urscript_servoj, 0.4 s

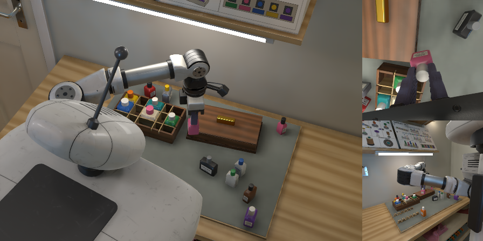R joints -65 102 82 109 75 94 10, 697 71 141, 0 0 -100, -82 -57 0, 19. Torso joints 620. Base. Camera -230 -414 1303, 58 33 -75, 51 -86 1
servoj([-1.1315, 1.7866, 1.4257, 1.8996, 1.3171, 1.6339, 0.1728])
rq_move(211)
set_torso([0.620])
set_base([0.000, 0.000, 0.0000])

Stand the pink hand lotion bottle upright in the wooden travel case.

servoj([-1.1353, 1.8578, 1.4672, 1.6904, 1.2711, 1.6364, -0.2886])
rq_move(255)
set_base([0.000, 0.000, -0.0001])
